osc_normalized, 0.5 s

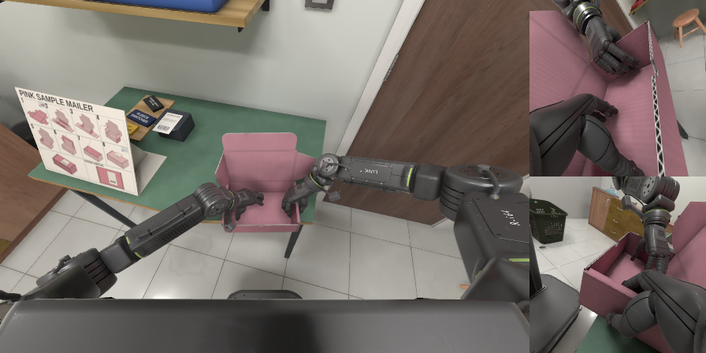R 399 -99 806, -33 -2 -94, -3 100 -1, 11, tips 14 30 103, 21 53 105, 4 54 105, -11 55 102, -23 53 91. L 415 52 792, 2 -1 -100, -58 81 -2, 81, tips 13 9 103, 18 -88 105, 4 -91 103, -11 -90 102, -24 -88 86. Base. Head 0 56. Camera 122 0 1438, 56 0 -83, 0 -100 0

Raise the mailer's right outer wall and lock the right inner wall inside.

[-0.004, -0.005, -0.067, 0.000, 0.000, 0.000, 0.99, 0.006, 0.006, 0.001, 0.000, 0.000, 0.000, 0.000, 0.000, 0.000, 0.000, 0.000, 0.000, 0.004, 0.006, 0.003, -0.005, 0.000, 0.003, 0.000, 0.000, 0.000, -1.00, 0.000, 0.000, 0.000, 0.000, 0.000, 0.000, 0.000, 0.000, 0.000, 0.000, 0.000, 0.000, 0.000, 0.000, 0.000, 0.000, 0.000, 0.000, 0.000, 0.000]
